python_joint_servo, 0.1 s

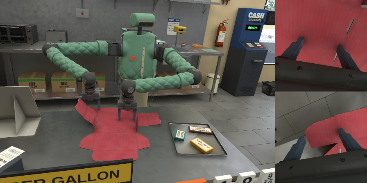R joints 95 56 -105 109 91 -76 46, 730 -287 817, -1 6 -100, -11 99 6, 82. L joints 83 21 -89 86 83 -88 73, 831 -45 815, 0 0 -100, -11 99 0, 82. Torso joints 561. Base. Camera 1923 1 1445, -93 1 -38, -2 100 6
right.servo_j([1.661, 0.971, -1.840, 1.909, 1.596, -1.325, 0.811])
right.gripper.move(0.082)
left.servo_j([1.445, 0.358, -1.545, 1.509, 1.444, -1.540, 1.266])
left.gripper.move(0.082)
torso.move(0.561)
base.move(0.000, 0.000, 0.000)

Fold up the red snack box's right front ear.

right.servo_j([1.653, 0.963, -1.839, 1.907, 1.590, -1.319, 0.818])
left.servo_j([1.431, 0.356, -1.554, 1.503, 1.433, -1.525, 1.262])
torso.move(0.559)
